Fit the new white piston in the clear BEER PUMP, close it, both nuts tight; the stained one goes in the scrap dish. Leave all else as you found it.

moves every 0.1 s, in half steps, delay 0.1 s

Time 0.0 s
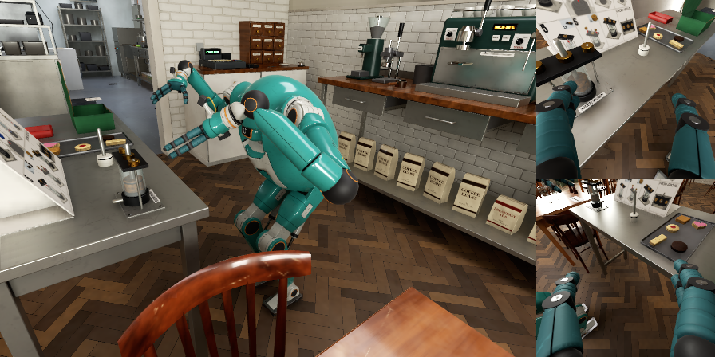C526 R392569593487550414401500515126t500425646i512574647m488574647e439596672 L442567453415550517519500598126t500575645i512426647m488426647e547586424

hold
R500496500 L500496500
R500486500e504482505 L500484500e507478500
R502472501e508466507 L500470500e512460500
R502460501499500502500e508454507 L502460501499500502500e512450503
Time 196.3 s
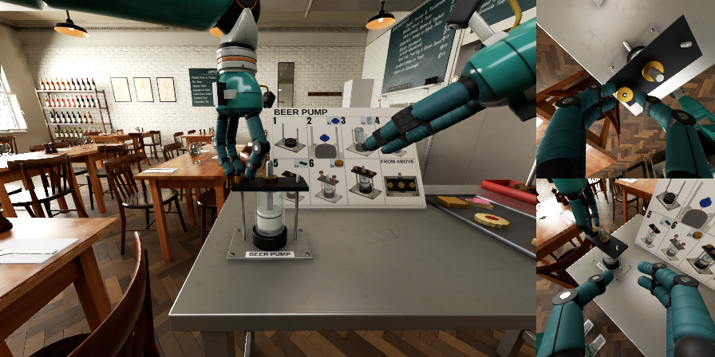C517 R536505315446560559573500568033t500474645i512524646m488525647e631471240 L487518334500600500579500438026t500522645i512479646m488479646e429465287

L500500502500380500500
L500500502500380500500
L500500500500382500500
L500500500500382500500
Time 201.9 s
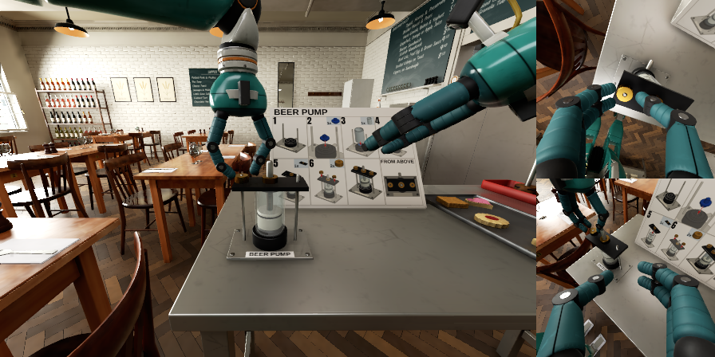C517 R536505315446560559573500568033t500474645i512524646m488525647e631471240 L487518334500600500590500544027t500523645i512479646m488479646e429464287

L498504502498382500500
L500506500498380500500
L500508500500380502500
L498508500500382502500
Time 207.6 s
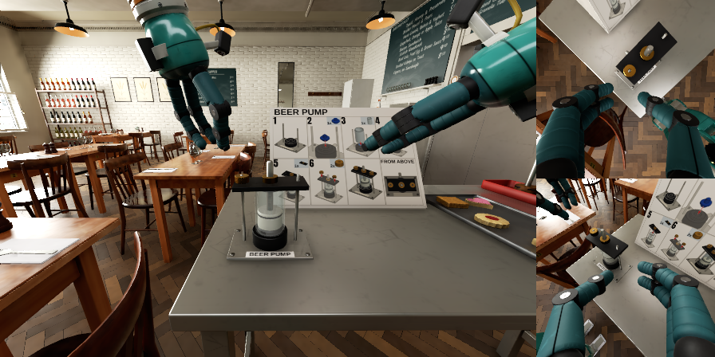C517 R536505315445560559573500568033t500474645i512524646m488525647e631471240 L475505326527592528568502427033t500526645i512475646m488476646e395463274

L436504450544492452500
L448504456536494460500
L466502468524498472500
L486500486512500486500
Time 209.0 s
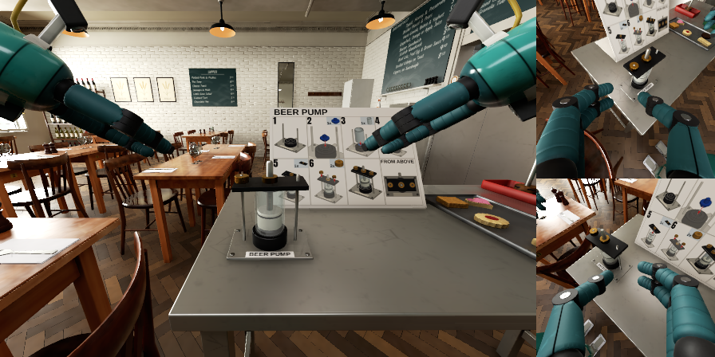C517 R536505315446560559573500568033t500474645i512524646m488525647e631471240 L461505315555560559573500432033t500526645i512475646m488476646e365468241

hold
E501512
E501537
E500566
E500582
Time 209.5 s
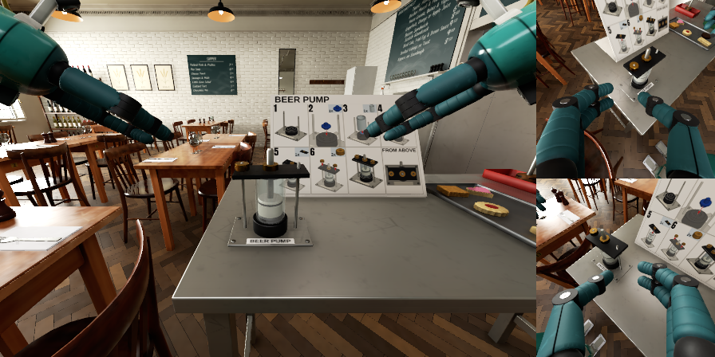C522 R536503315446560559574500568033t500474645i512524646m488525647e631469240 L461503316555560558573500432033t500526645i512475646m488476646e365466241

E500577
E500552
hold
hold
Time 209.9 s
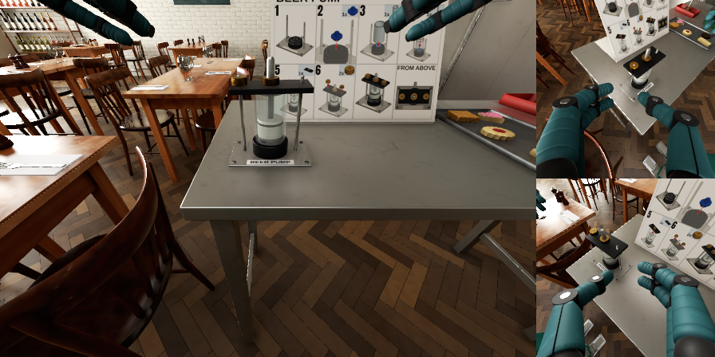C539 R536497318446560559573500568033t500474645i512524646m488525647e631463243 L461497318555560558573500432033t500526645i512475646m488476646e365460243

hold
hold
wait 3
B498497495
B495493486
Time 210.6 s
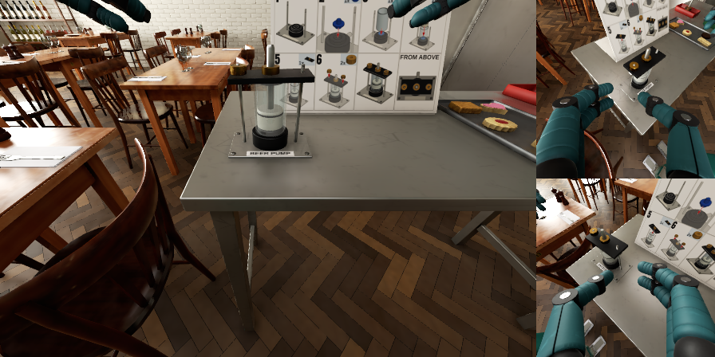C540 R536496318446560559573500568033t500474645i512524646m488525647e631462243 L461496318555560559573500432033t500526645i512475646m488476646e365459244

B491487477
B487482467
B484478459
B481475452
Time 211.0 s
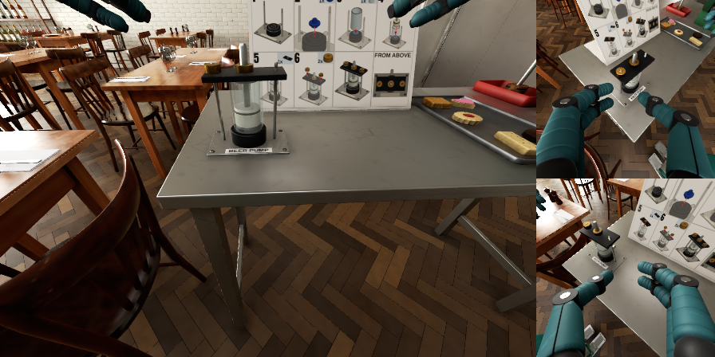C541 R536496318446560559573500568033t500474645i512524646m488525647e631462243 L461496318555560558573500432033t500526645i512475646m488476646e366459243

B478472445
B476469440
L502498498 B474467436
B473465433
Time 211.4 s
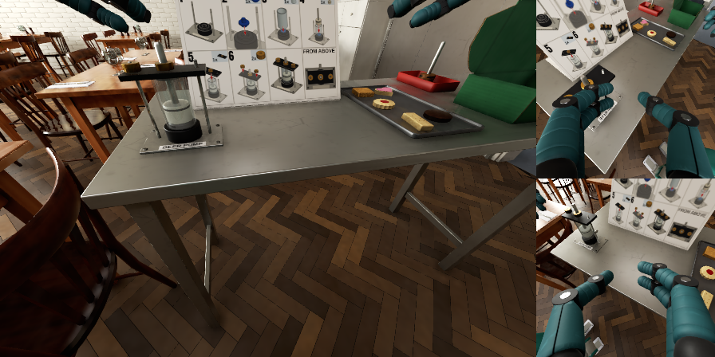C540 R536496318446560559573500568033t500474645i512524646m488525647e631462243 L461496318555560558573500432033t500526645i512475646m488476646e366459243

B473465431
B473465432
B473466434
B475468438
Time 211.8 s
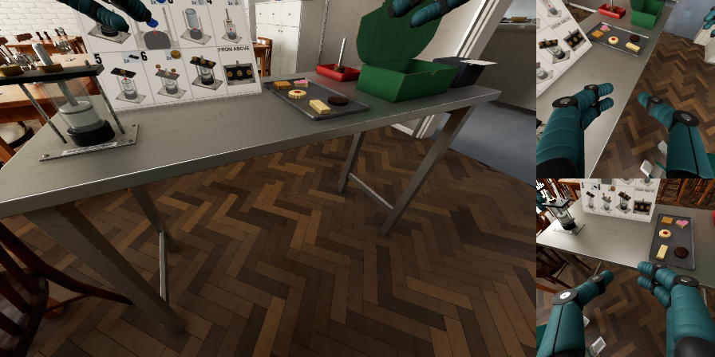C540 R536496318446560559573500568033t500474645i512524646m488525647e631462243 L461496318555560558573500432033t500526645i512475646m488476646e365459244

B477470442
B479473448
B482477455
B486481463
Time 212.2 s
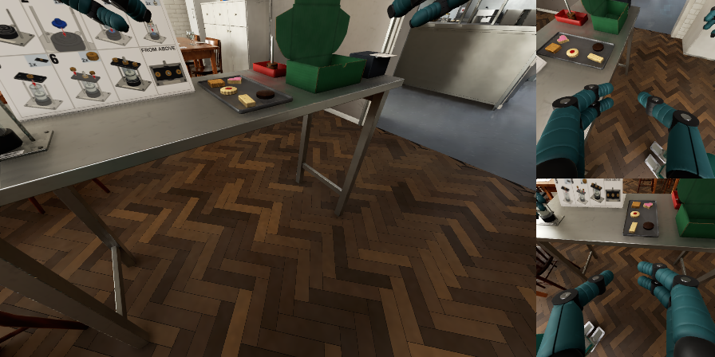C540 R536496318445560559573500568033t500474645i512524646m488525647e631462243 L461496318555560558573500432033t500526645i512475646m488476646e365459244

B489485471
B493489480
B496494490
B501498496
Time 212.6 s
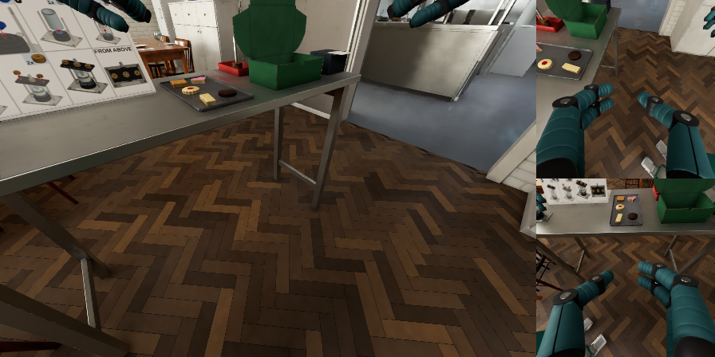C540 R536496318445559559573500568033t500474645i512524646m488525647e631462243 L461496318555560559573500432033t500526645i512475646m488476646e365460244

B507499495
B513497491
B519494486
B525492481
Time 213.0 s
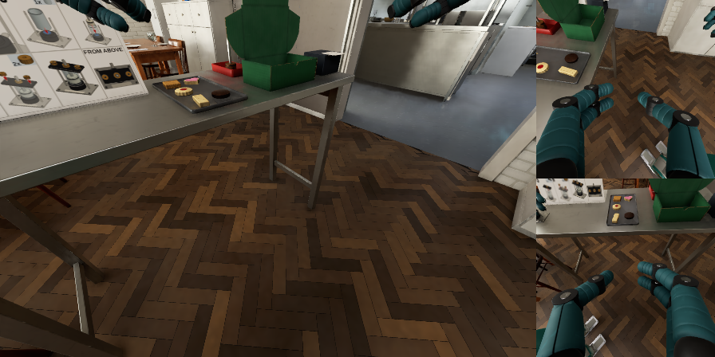C540 R536496318446560559573500568033t500474645i512524646m488525647e632462243 L461496318555560559573500432033t500526645i512475646m488476646e366460244

B531490476
B537488471
B542487468
B547485464
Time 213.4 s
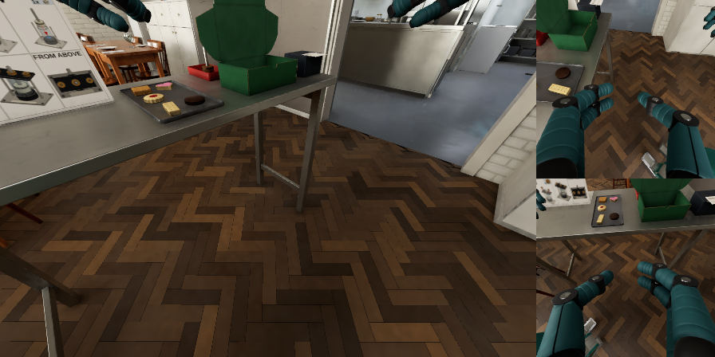C540 R536496318446560559573500568033t500474645i512524646m488525647e631462243 L461496318555560559573500432033t500526645i512475646m488476646e366460244

B552484461
B556482458
B559481455
B562480452
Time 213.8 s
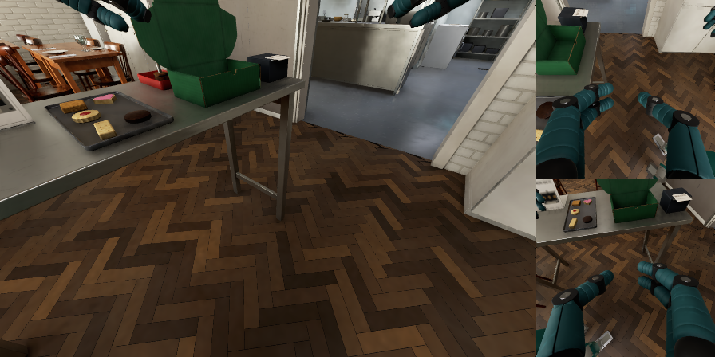C540 R536496318446560559573500568033t500474645i512524646m488525647e631462243 L461496318555560559573500432033t500526645i512475646m488476646e366459244

B564479451
B566478449
B568477448
B569477448
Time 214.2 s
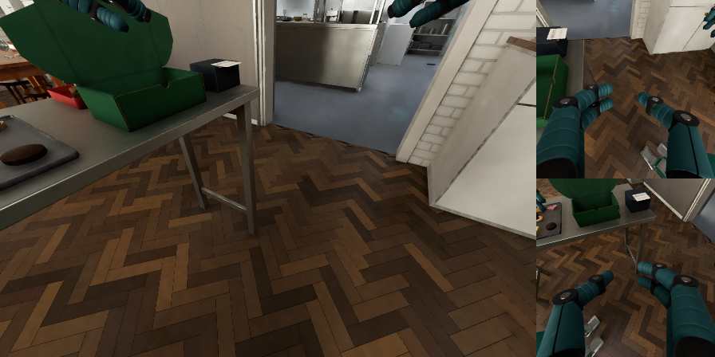C540 R536496318446560559573500568033t500474645i512524646m488525647e631462243 L461496318555560559573500432033t500526645i512475646m488476646e366459244

B569477448
B569477447
B567478448
B566478449
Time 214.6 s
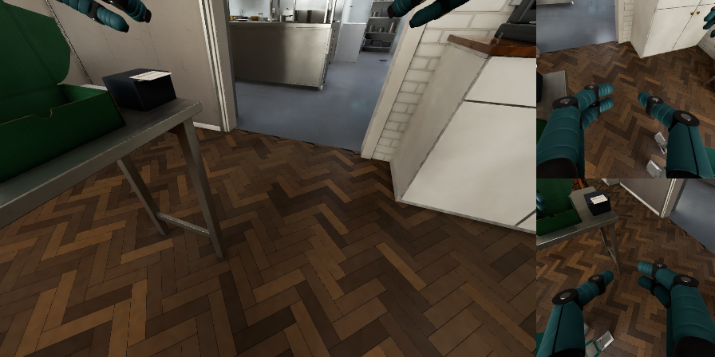C540 R536496318446560559573500568033t500474645i512524646m488525647e631462243 L461496318555560558573500432033t500526645i512475646m488476646e366459244

B564479451
B562480453
B558481456
B555482458
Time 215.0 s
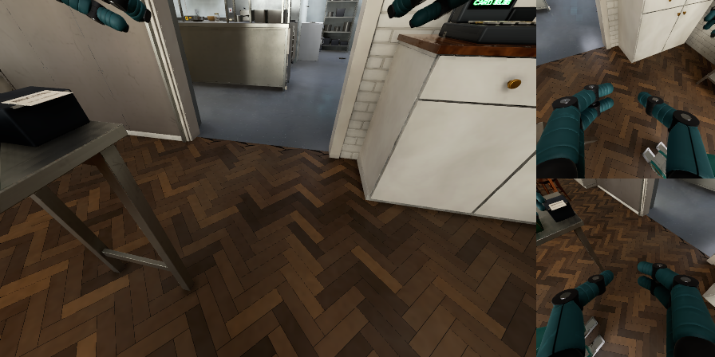C541 R536496318446560559573500568033t500474645i512524646m488525647e631462243 L461496318555560558573500432033t500526645i512475646m488476646e365459243

B551484461
B546486465
B541487469
B536489472
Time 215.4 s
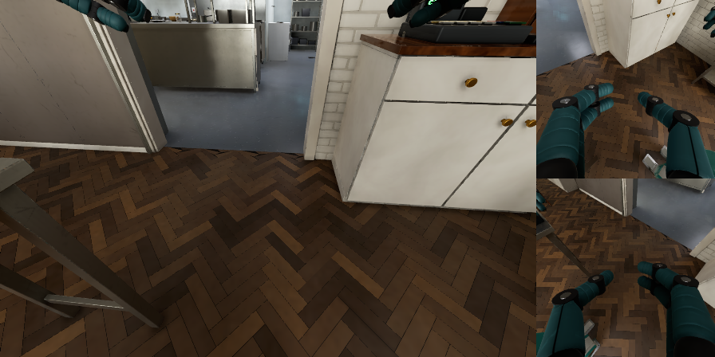C541 R536496318446560559573500568033t500474645i512524646m488525647e631462243 L461496318555560558573500432033t500526645i512475646m488476646e365459243

B530491477
B525493481
B519495486
B512497491
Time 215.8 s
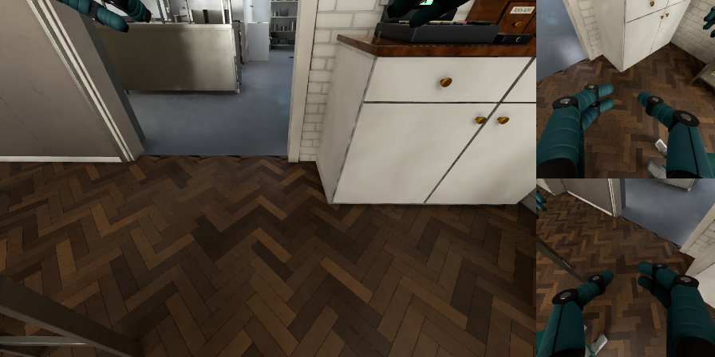C541 R536496318446560559573500568033t500474645i512524646m488525647e631462243 L461496318555560558573500432033t500526645i512475646m488476646e365459243

B506498496
B505499499
B513500500
B525500500
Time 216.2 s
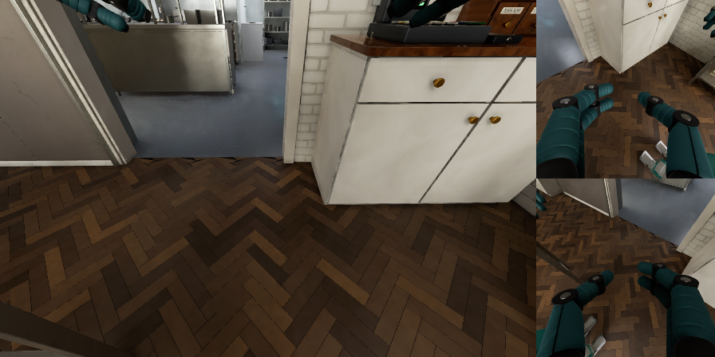C540 R536496318446560559573500568033t500474645i512524646m488525647e631462243 L461496318555560559573500432033t500526645i512475646m488476646e365460244

B537500500
B548500500
B556500500
B561500500
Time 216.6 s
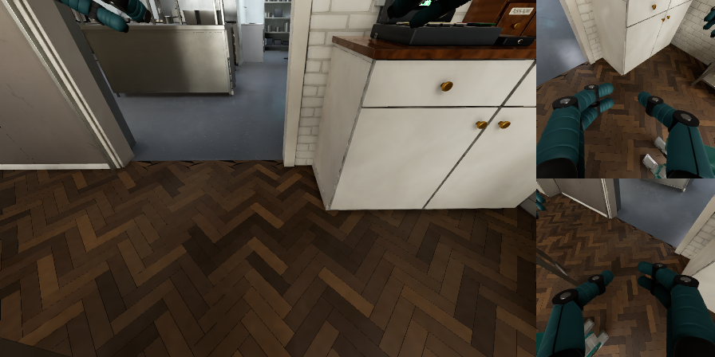C540 R536496318446560559573500568033t500474645i512524646m488525647e631462243 L461496318555560559573500432033t500526645i512475646m488476646e365460244

B564500500
B564500500
B563500500
B560500500
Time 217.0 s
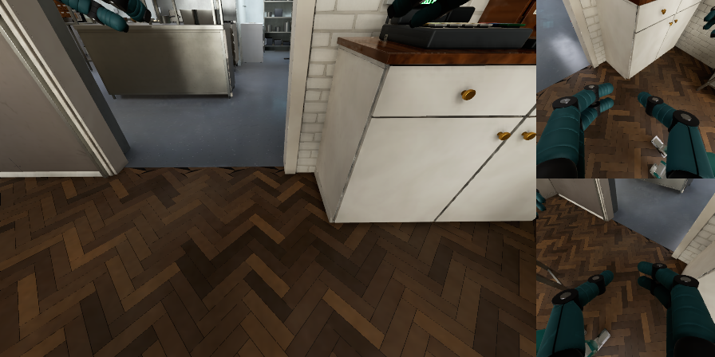C540 R536496318446560559573500568033t500474645i512524646m488525647e631462243 L461496318555560558573500432033t500526645i512475646m488476646e365459243

B555500500
B547500500
B537500500
B526500500
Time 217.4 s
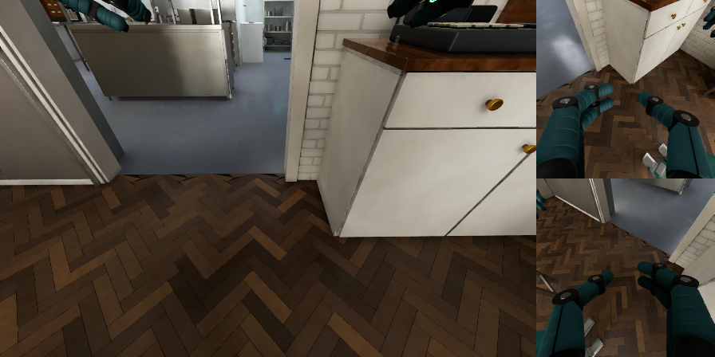C541 R536496318446560559573500568033t500474645i512524646m488525647e631462242 L461496318555560558573500432033t500526645i512475646m488476646e365459243

B514500500
B505500501
B504500505
B510500512
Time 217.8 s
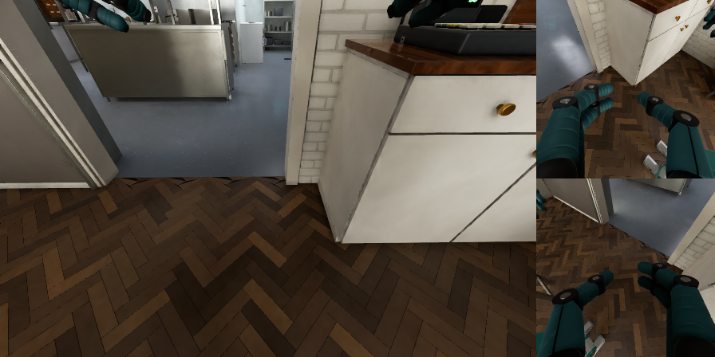C541 R536496318446560559573500568033t500474645i512524646m488525647e631462243 L461496318555560558573500432033t500526645i512475646m488476646e365459243

B517500519
B524500526
B529501532
B534501538
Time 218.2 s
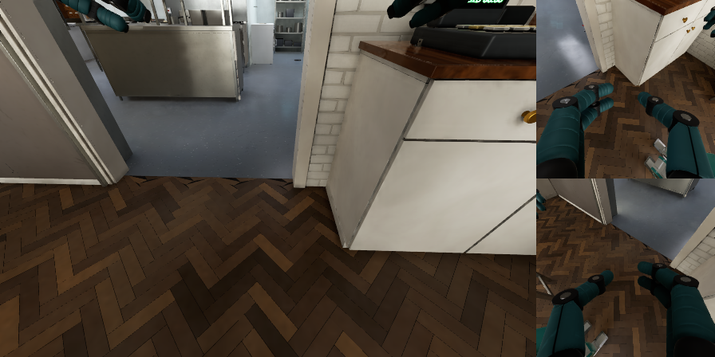C540 R536496318446560559573500568033t500474645i512524646m488525647e631462243 L461496318555560559573500432033t500526645i512475646m488476646e365460244

B539502544
B544502549
B549502555
B553503560
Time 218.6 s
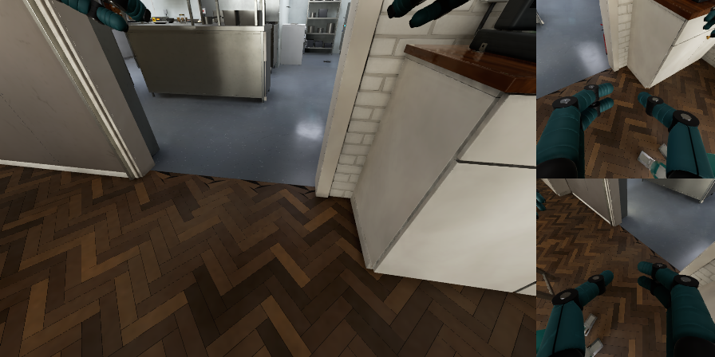C540 R536496318446560559573500568033t500474645i512524646m488525647e631462243 L461496318555560559573500432033t500526645i512475646m488476646e365460244

B557504565
B560504568
B564504573
B566504576
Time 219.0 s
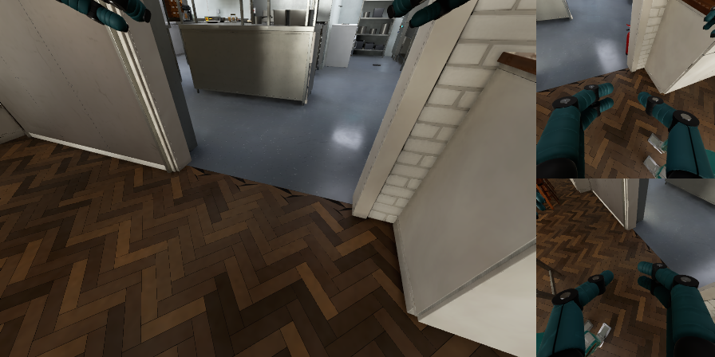C540 R536496318446560559573500568033t500474645i512524646m488525647e631462243 L461496318555560559573500432033t500526645i512475646m488476646e365459244

B569505578
B570505580
B572506582
B573506583
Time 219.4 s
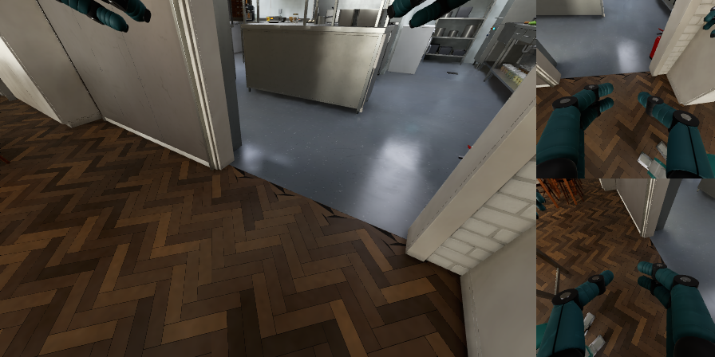C540 R536496318446560559573500568033t500474645i512524646m488525647e631462243 L461496318555560559573500432033t500526645i512475646m488476646e365459244

B574506583
B573505583
B573505583
B571505581
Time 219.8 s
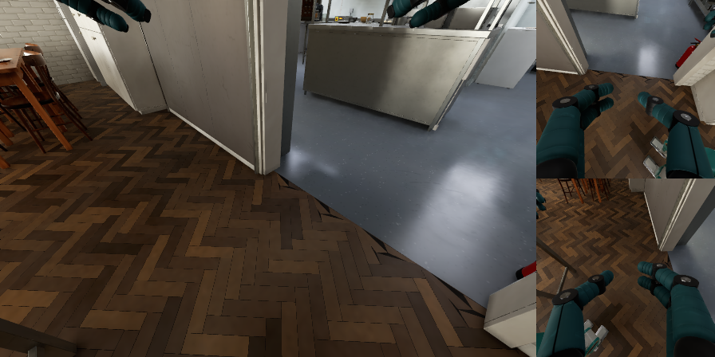C540 R536496318446560559573500568033t500474645i512524646m488525647e631462243 L461496318555560559573500432033t500526645i512475646m488476646e365459243

B570506580
B568505578
B565505575
B563504571
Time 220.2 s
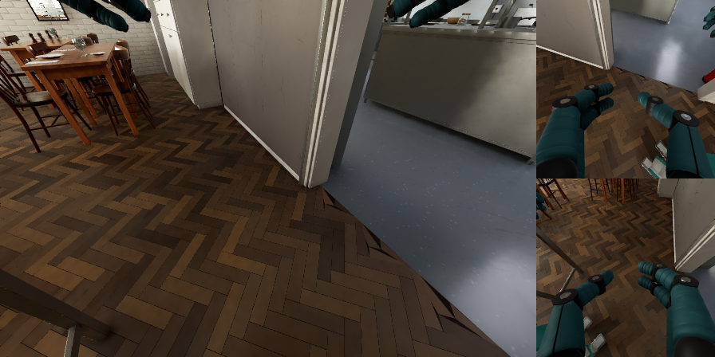C540 R536496318446560559573500568033t500474645i512524646m488525647e631462243 L461496318555560559573500432033t500526645i512475646m488476646e365459243

B560504568
B556503564
B553503560
B548502554
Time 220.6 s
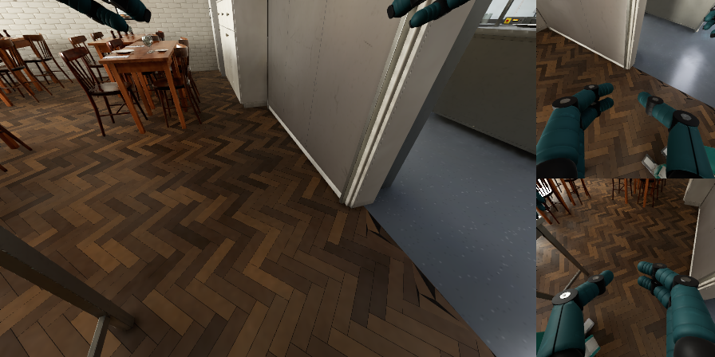C541 R536496318446560559573500568033t500474645i512524646m488525647e631462243 L461496318555560558573500432033t500526645i512475646m488476646e365459243

B543502550
B538502544
B533501537
B527500531
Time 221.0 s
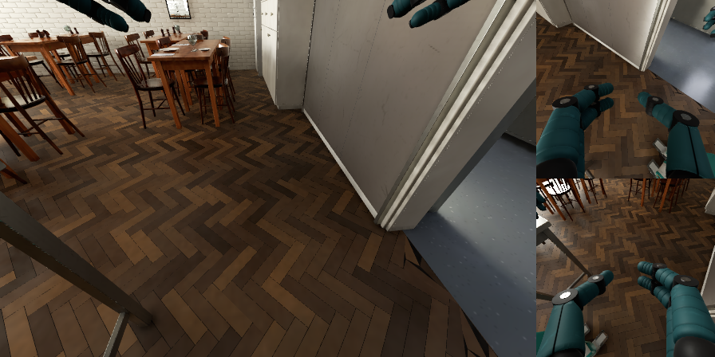C541 R536496318446560559573500568033t500474645i512524646m488525647e631462243 L461496318555560558573500432033t500526645i512475646m488476646e365459243

B522500525
B516500518
B510500511
B505500505
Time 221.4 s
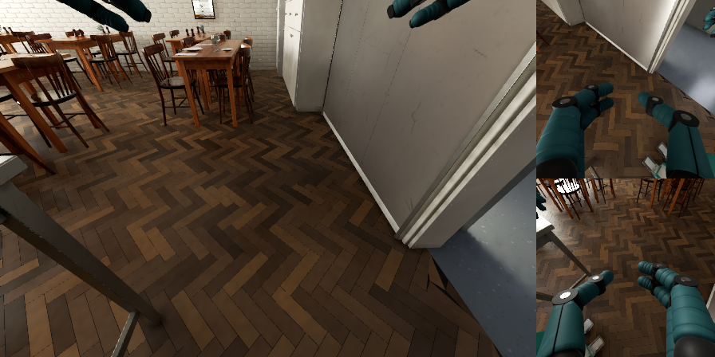C541 R536496318446560559573500568033t500474645i512524646m488525647e631462243 L461496318555560558573500432033t500526645i512475646m488476646e365459243

B505500501
B512500500
B523500500
B534500500
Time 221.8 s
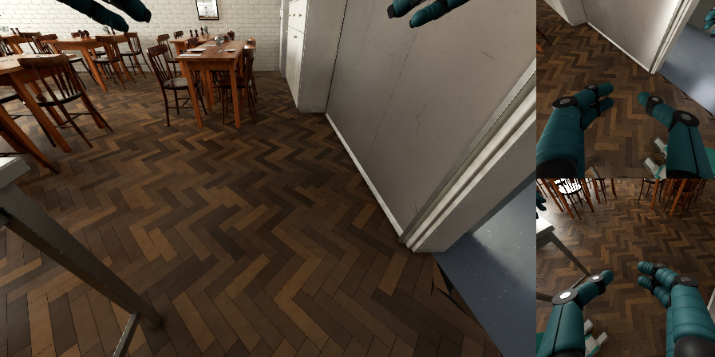C540 R536496318446559559573500568033t500474645i512524646m488525647e631463244 L461496318555559559573500432033t500526645i512475646m488476646e365460245

B542500500
B549500500
B556500500
B562500500
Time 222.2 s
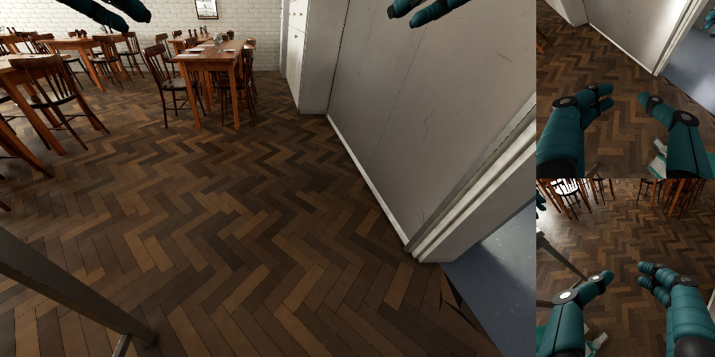C540 R536496318446560559573500568033t500474645i512524646m488525647e631462243 L461496318555560559573500432033t500526645i512475646m488476646e365460244

B565500501
B567500501
B568500500
B567500500
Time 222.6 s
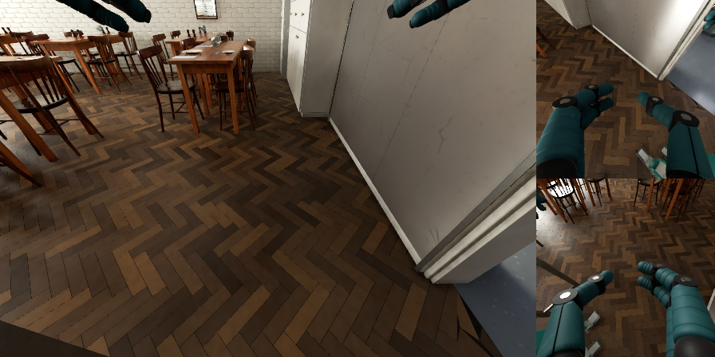C540 R536496318446560559573500568033t500474645i512524646m488525647e631462243 L461496318555560558573500432033t500526645i512475646m488476646e365459244

B565500500
B562500500
B558500500
B551500500
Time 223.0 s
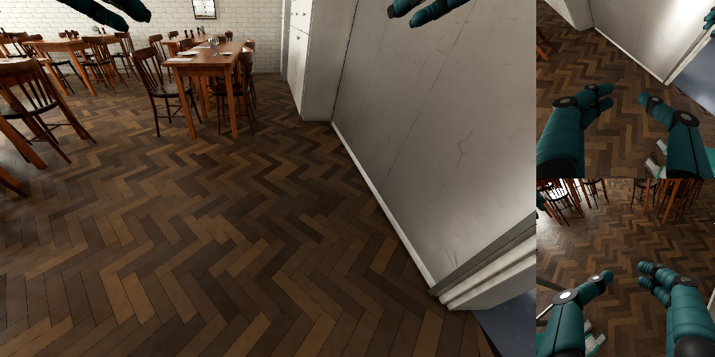C540 R536496318446560559573500568033t500474645i512524646m488525647e631462243 L461496318555560558573500432033t500526645i512475646m488476646e365459243

B543500500
B535500500
B525500500
B516500500
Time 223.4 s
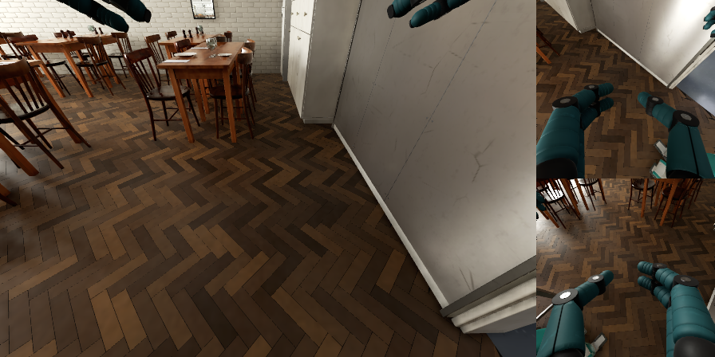C541 R536496318446560559573500568033t500474645i512524646m488525647e631462243 L461496318555560558573500432033t500526645i512475646m488476646e365459243

B507500501
B507500506
B516500515
B528501527
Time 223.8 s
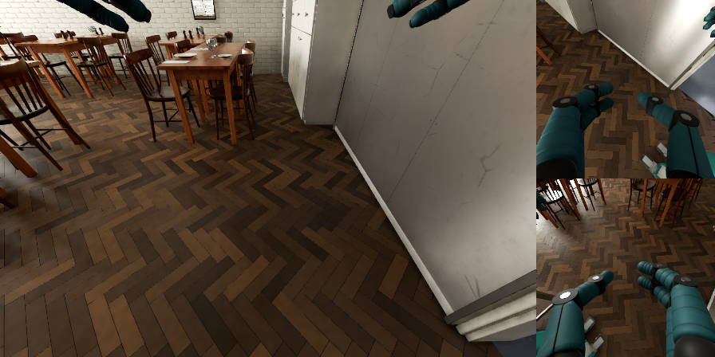C540 R536496318446560559573500568033t500474645i512524646m488525647e631462244 L461496318555560559573500432033t500526645i512475646m488476646e365460244

B540502537
B550502546
B557502553
B562503558
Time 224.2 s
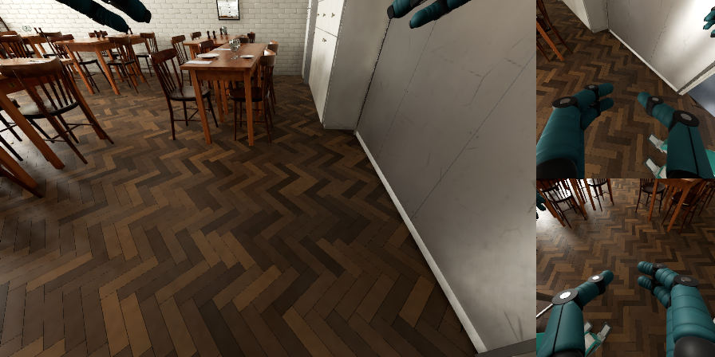C540 R536496318446560559573500568033t500474645i512524646m488525647e631462243 L461496318555560559573500432033t500526645i512475646m488476646e365460244

B565503561
B565504561
B563504559
B560503557
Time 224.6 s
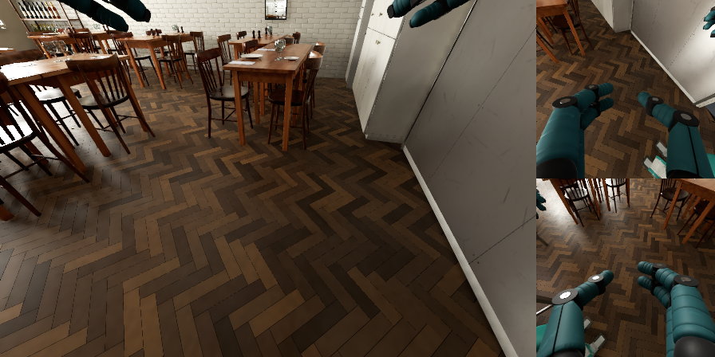C541 R536496318446560559573500568033t500474645i512524646m488525647e631462243 L461496318555560558573500432033t500526645i512475646m488476646e365459243

B554502551
B545502543
B536502534
B524501524
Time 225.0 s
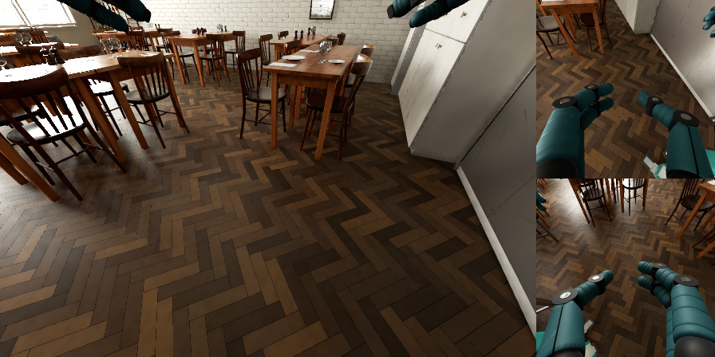C541 R536496318446560559573500568033t500474645i512524646m488525647e631462242 L461496318555560558573500432033t500526645i512475646m488476646e365459243

B513500513
hold
hold
hold
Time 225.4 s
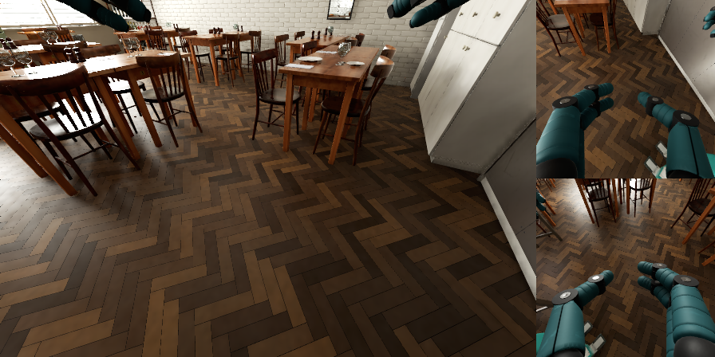C541 R536496318446560559573500568033t500474645i512524646m488525647e631462243 L461496318555560558573500432033t500526645i512475646m488476646e365459243

hold
hold
hold
hold
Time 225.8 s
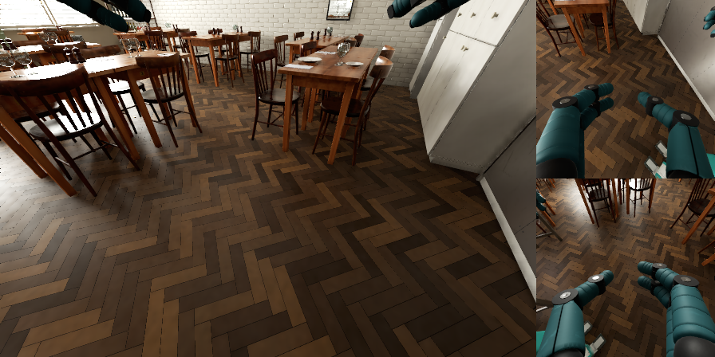C540 R536496318446560559573500568033t500474645i512524646m488525647e631462243 L461496318555560558573500432033t500526645i512475646m488476646e365459244

hold
hold
hold
B505500504
B513500510
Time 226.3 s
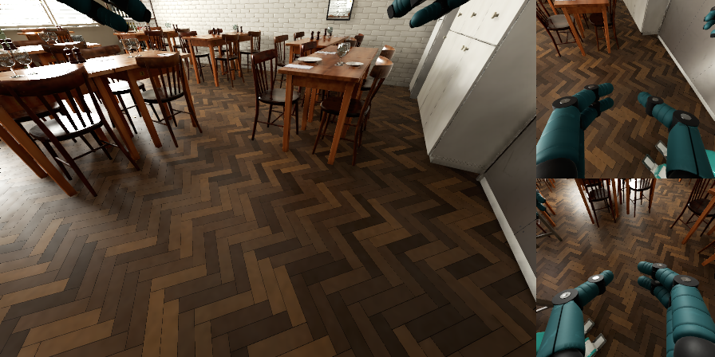C540 R536496318446560559573500568033t500474645i512524646m488525647e631462243 L461496318555560559573500432033t500526645i512475646m488476646e365459244

B522501517
B531502524
B540502531
B548502537
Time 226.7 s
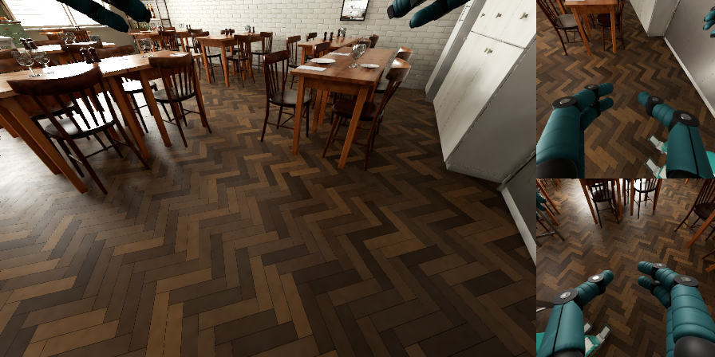C540 R536496318446560559573500568033t500474645i512524646m488525647e632462240 L461496318555560559573500432033t500526645i512475646m488476646e366460243

B554503542
B559504546
B563504549
B566505552
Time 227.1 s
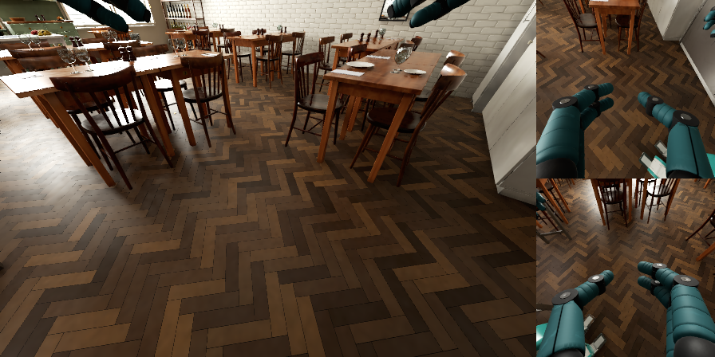C540 R536496318446560559573500568033t500474645i512524646m488525647e632462237 L461496318555560559573500432033t500526645i512475646m488476646e366459243

B569505554
B569505554
B569505554
B566505552
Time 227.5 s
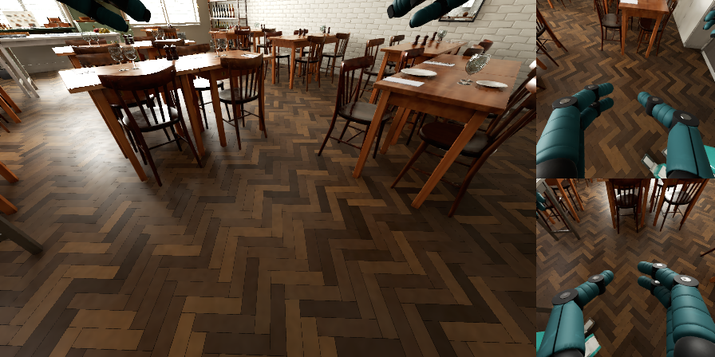C540 R536496318446560559573500568033t500474645i512524646m488525647e632462236 L461496318555560559573500432033t500526645i512475646m488476646e366459242

B563505550
B559504547
B554503543
B548503537
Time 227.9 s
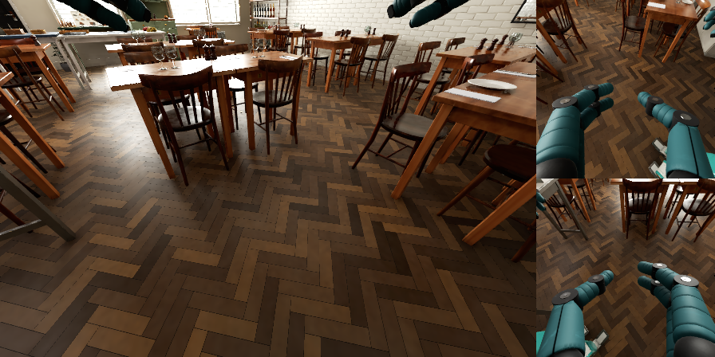C540 R536496318446560559573500568033t500474645i512524646m488525647e632462238 L461496318555560558573500432033t500526645i512475646m488476646e366459243

B540502531
B532501525
B523501518
B514501511
